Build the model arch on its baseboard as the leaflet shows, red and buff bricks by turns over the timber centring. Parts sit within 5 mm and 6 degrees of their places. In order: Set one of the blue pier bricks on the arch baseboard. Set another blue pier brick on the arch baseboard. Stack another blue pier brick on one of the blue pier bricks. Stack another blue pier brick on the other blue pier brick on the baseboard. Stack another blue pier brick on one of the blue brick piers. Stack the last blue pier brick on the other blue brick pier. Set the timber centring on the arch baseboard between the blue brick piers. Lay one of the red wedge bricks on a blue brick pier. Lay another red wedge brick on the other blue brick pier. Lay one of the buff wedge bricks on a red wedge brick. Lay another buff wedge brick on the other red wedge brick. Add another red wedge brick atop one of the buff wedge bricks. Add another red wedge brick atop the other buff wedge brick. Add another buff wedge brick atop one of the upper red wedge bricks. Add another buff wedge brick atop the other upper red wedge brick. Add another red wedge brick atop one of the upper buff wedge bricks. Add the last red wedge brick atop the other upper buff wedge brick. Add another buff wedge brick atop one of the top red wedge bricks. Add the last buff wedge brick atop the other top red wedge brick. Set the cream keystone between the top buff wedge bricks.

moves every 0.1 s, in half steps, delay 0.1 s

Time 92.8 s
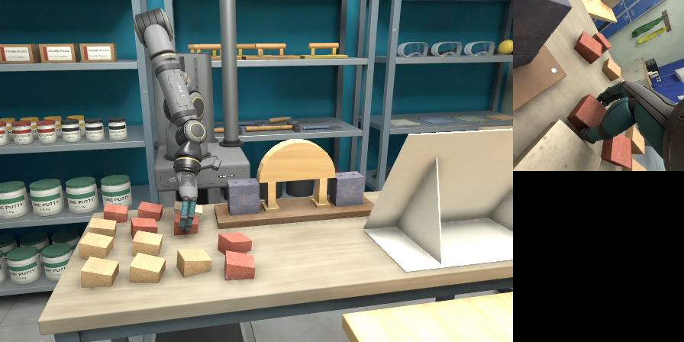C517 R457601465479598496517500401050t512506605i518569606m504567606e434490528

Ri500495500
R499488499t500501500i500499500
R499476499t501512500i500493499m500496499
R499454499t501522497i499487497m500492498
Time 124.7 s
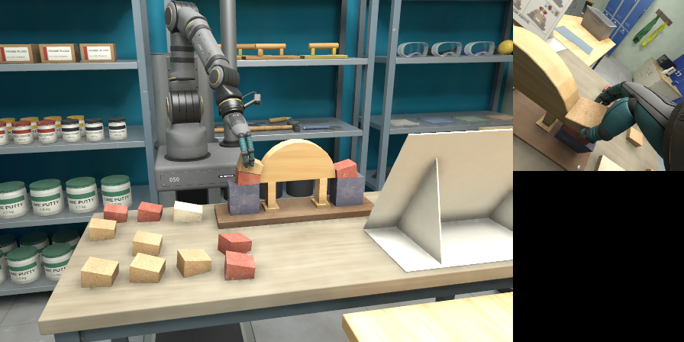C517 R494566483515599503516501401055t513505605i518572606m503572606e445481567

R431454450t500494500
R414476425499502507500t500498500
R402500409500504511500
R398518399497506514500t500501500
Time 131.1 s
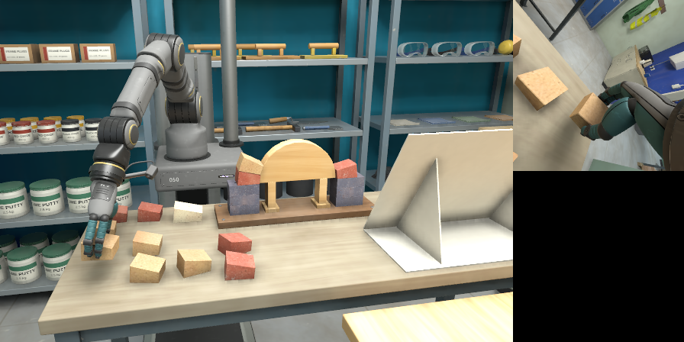C517 R428588414479598499506500400044t513511604i518567605m504567605e444505508

R617432546500492500500
R628428551500486500500
R634428554501478501500
R635428555500468503500
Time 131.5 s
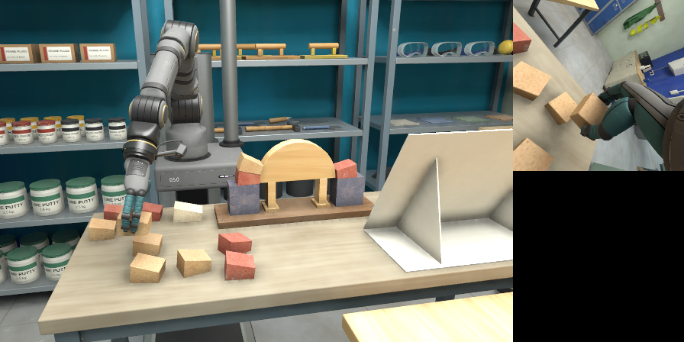C517 R447577422479598497511499401044t513511604i518567605m504567605e454495519

R637430557500456503500
R638432558499444504500
R638434558499434504500
R640436559499426504500
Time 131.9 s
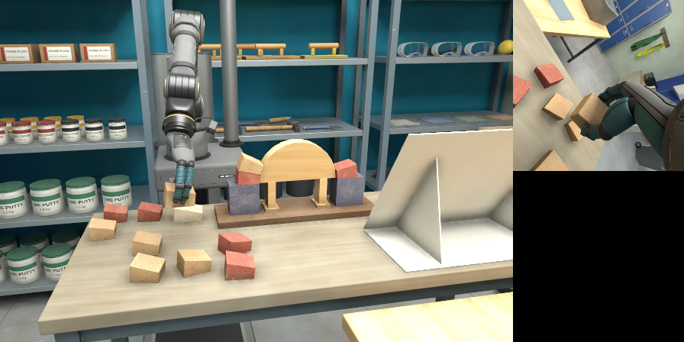C517 R465568429478597492531499405044t513511604i518567605m504567605e456490526

R638438561497418506500
R640442562497414506500
R640446565496408504500
R639450567494404503500
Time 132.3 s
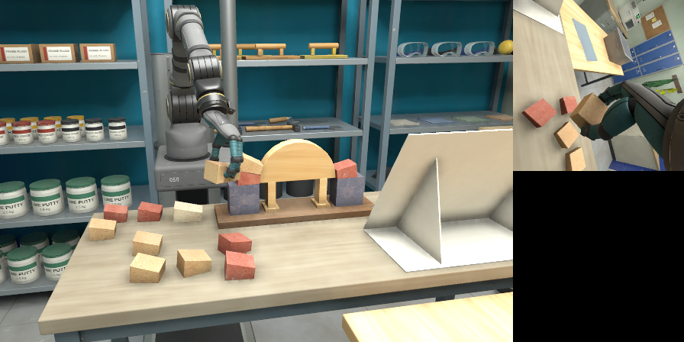C517 R488558439481596481571500429044t513511604i518567605m504567605e452486534

R637454568493398502500
R636458569493394502500e501504490
R633466569492392500500t503528494m500489498
R629474568493392499500
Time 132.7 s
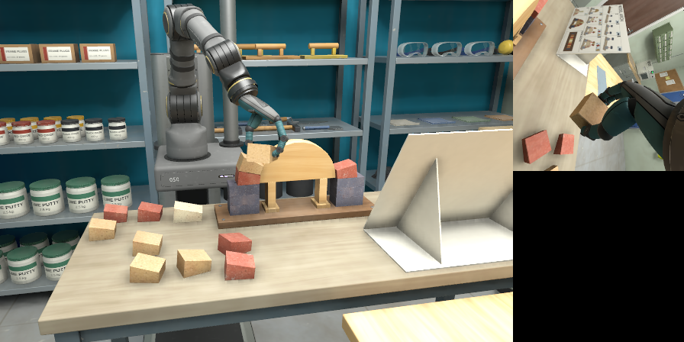C517 R509552450492595471597500474044t513510604i518567605m504567605e452486534

R622482570491390497500
R615490568493390496500
R607496567493390496500
R603500569494392494500
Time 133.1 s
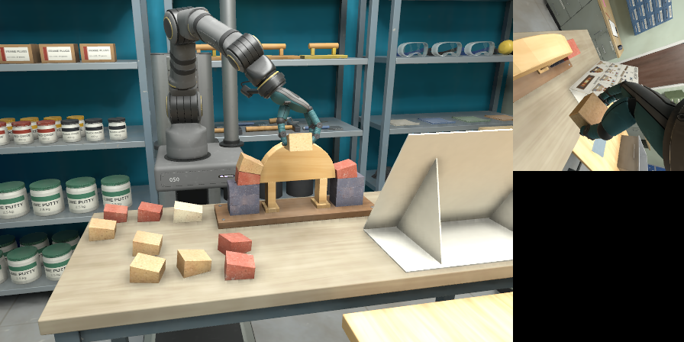C517 R527550460510594467595500530044t514510605i518567605m504567605e454490527

R598506569494392494500
R591510570494392492500
R583514572494394492500
R576518573497394492500
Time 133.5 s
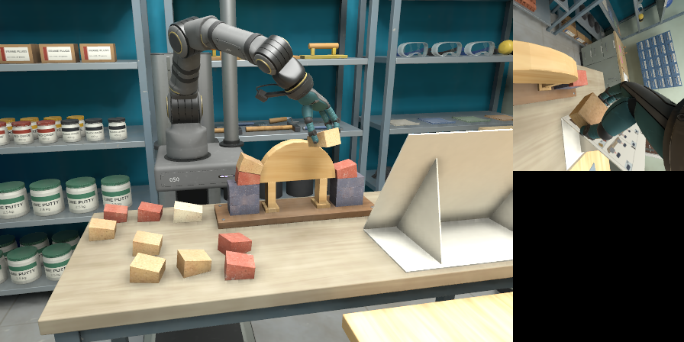C517 R541551470527593474570500572044t514510605i518567605m504567605e458496519

R569524575497394492500
R560530577498394493500
R553540581500398492500
R544548584501406493500t501529493i499483497
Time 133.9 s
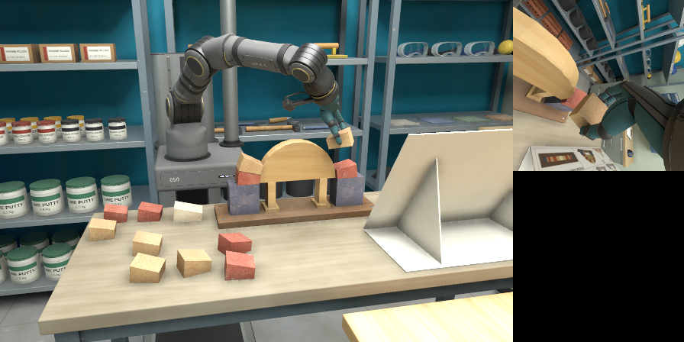C517 R553556483541591494515499599044t514510605i518567605m504567605e473512510

R534552577501428493500
R522550560501452496500
R511540538
R500530520
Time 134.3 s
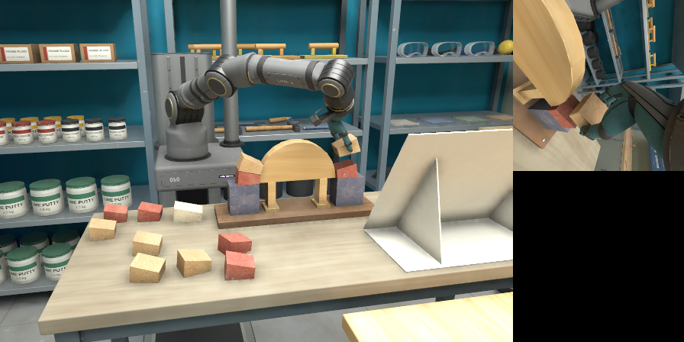C517 R558563494543590509483498599044t514510605i518567605m504567605e482521511

hold
hold
hold
hold
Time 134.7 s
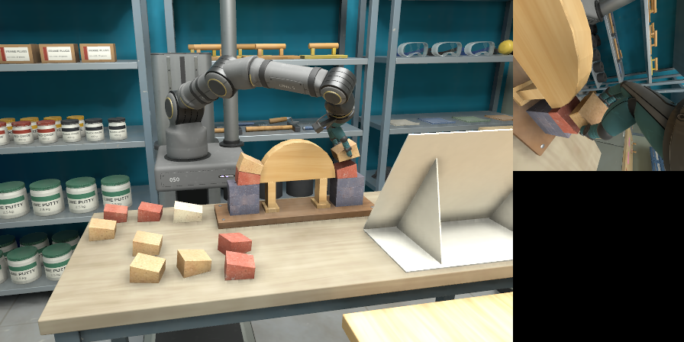C517 R558566495543590510482498598044t514510605i518567605m504567605e481520510

Rt500529493
R497498500
R494504500
R489512497
R486518497500498497500
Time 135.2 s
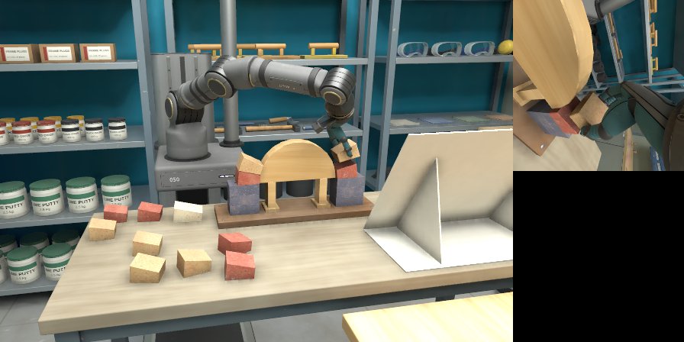C517 R557566495543590510482498598044t513510604i518567605m504567606e481520510

R486522497
R489520497
R493518499
hold
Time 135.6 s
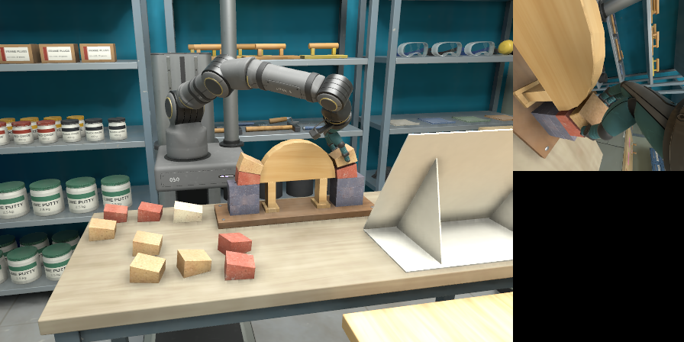C517 R556570494544589510481499598044t513510604i518567605m504567606e479520509

R496506499
hold
hold
hold
hold
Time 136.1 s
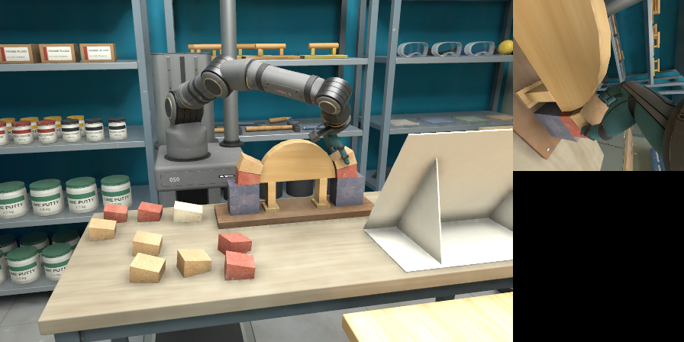C517 R556571494544589510481499598044t513510604i518567605m504567606e479520509

hold
R497500500t500515498i500491499m500494499
Rt501500500i500499500m500499500
Rt500499500i500501500m500501500
R499496499t500499500i500502500m500502500
R499480499t500499500i500502500m500502500
R499462499t500498500i500503500m500503500
R499442499t500493500i500508500m500507500
